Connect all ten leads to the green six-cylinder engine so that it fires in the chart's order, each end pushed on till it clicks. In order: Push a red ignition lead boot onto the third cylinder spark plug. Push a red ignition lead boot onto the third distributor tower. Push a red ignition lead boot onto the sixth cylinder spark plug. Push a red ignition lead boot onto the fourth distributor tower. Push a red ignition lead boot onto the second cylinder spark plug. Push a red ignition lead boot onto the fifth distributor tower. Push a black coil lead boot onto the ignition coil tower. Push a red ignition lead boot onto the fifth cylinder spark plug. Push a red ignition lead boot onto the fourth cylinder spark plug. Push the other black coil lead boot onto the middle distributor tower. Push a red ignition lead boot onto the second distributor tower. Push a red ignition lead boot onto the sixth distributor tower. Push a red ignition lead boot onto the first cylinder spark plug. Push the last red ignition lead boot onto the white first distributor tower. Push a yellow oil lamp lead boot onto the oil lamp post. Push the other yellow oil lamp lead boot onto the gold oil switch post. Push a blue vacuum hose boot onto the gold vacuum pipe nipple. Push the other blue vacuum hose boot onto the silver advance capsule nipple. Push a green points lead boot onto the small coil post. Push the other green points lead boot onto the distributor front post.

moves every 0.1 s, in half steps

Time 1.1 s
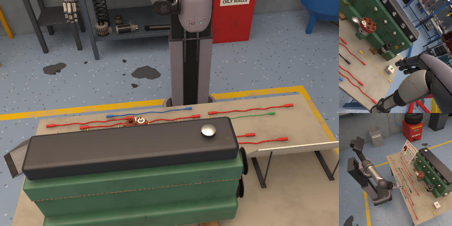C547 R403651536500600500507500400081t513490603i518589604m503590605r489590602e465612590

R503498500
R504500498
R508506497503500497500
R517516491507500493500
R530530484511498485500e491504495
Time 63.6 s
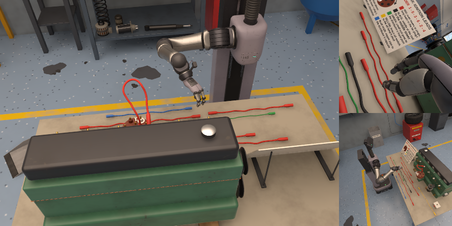C547 R525744501510598484555481418001t517532605i517564605m504529564r489564602e488730592

R477564517521546498500
R477564517520546499500
R478564515518546501500
R478564515520546502500
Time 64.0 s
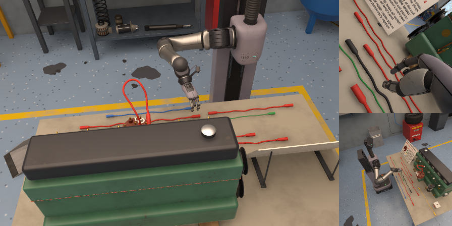C547 R521754503508599492532490406001t517532605i517564605m504529564r489564602e489732596

R475564515520546502500
R478562515520544502500
R482546511513532501500
R492526506507518501500
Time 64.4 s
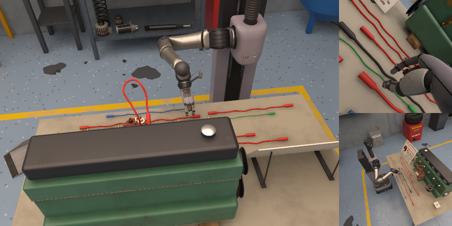C547 R517763506507600500511499401001t517532605i517564605m504529564r489564602e489732599

hold
hold
hold
hold
R510516507
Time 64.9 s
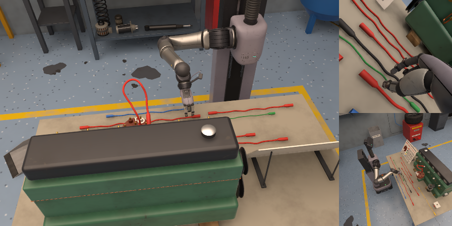C547 R517764506507600501510500400001t517532605i517564605m504529564r489564602e489732599

R519532512
R522544515500502500500
R519542515
R513536509
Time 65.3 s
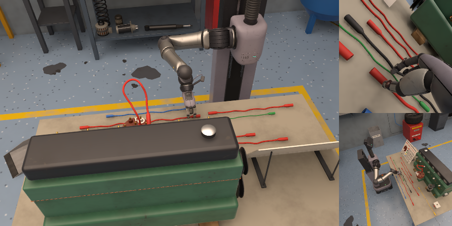C547 R520770508507600501509500400001t517532605i517564605m504529564r489564602e490732601

R509528505
R504524501
R503522500
hold
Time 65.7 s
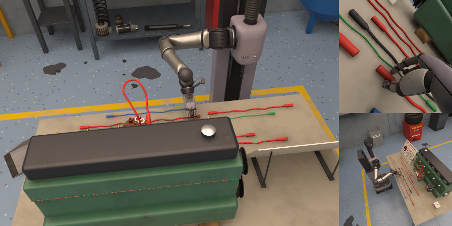C547 R521774508507600500509500400001t517532605i517564605m504529564r489564602e490732602

hold
R500504500501500501500
hold
Rt501499499
Rt501498499
hold
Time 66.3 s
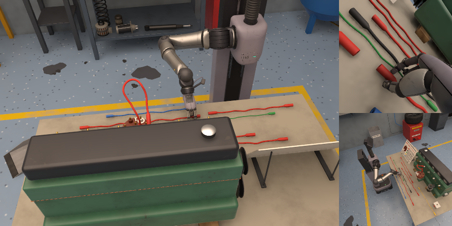C547 R520774508506600501509500400002t517532604i518564605m504529564r489564602e490732602

R501500499t501500499
R501498501t500501500
Rt499501501i500501500
Ri501501500
R501498499
R501498499
Ri499500500
Rt499500500
Ri499495500
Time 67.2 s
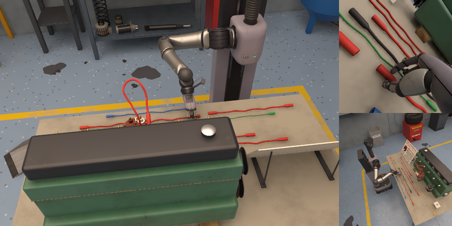C547 R520774508506600501509500400002t517532605i518565605m504529564r489564602e490732601

Ri501496501
Rt501500500i502496501
Ri501496501
Ri501496500
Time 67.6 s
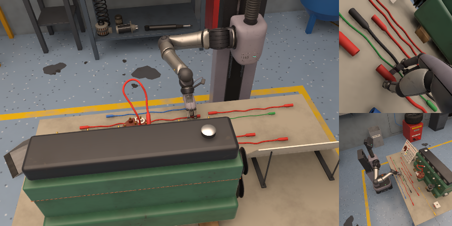C547 R520774508506600501509500400000t517532605i519560606m504529564r489564602e490732601

Ri501496500
Ri501496500
Ri500496500
Rt499501500
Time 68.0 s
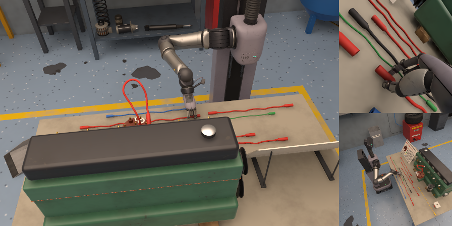C547 R520774508506600501509500400000t517532605i520557607m504529564r489564602e490732601

hold
Rt499502499
Rt500504499
Rt501504498
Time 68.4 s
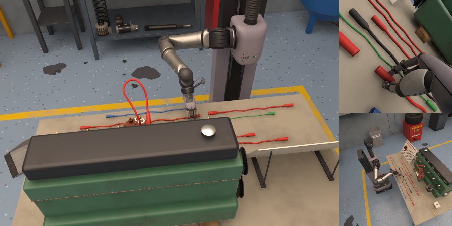C547 R520774508506600501509500400000t516532605i520557607m504529564r489564602e490732601

Rt501505498
Rt501506498
Rt501506498
hold
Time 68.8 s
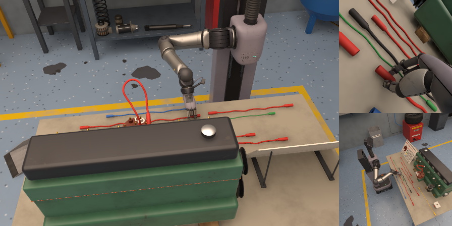C547 R520774508506600501509500400000t517533604i520557607m504529564r489564602e490732602

hold
R501498499t501505499
hold
Rt501504500
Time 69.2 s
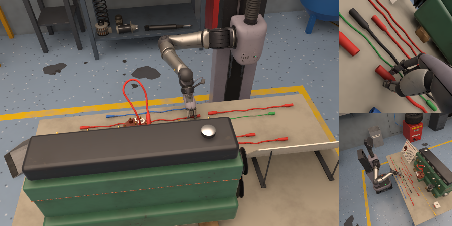C547 R520774508506600501509500400000t517534604i520558607m504529564r489564602e490732601

hold
hold
hold
Rt500501499i498497499
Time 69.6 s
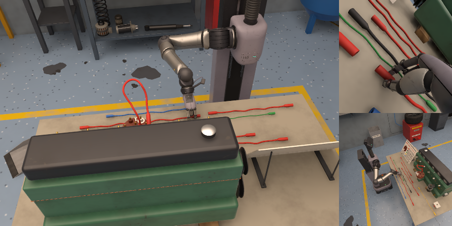C547 R520773508506600501509500400000t517534605i520558607m504529564r489564602e490732601

Rt499498499i499496500
Rt499496499
Rt499497499
Rt500501498i499497499
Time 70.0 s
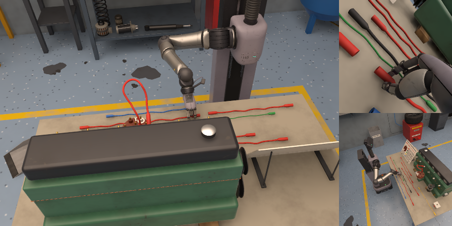C547 R520773508506600501509500400000t516529604i519555607m504529564r489564602e490732601

Rt502506498i499497499
Rt502509498
hold
hold
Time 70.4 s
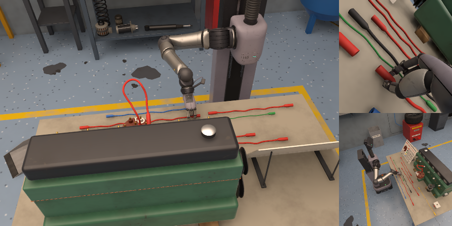C547 R520773508506600501509500400000t517533604i518556607m504529564r489564602e490732601

Rt502505498
Rt503504499
Rt504504499
hold
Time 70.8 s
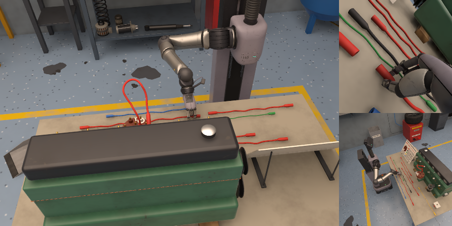C547 R520773508506600501509500400000t520533604i518557607m504529564r489564602e490732601

hold
Rt501504498
hold
hold
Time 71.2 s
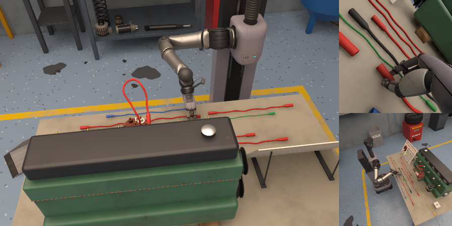C547 R520773508506600501509500400000t520533604i518557607m504529564r489564602e490732601

R501498501500500497500
R500496500502500483500
R497492500503500467500
R494488497504500457500
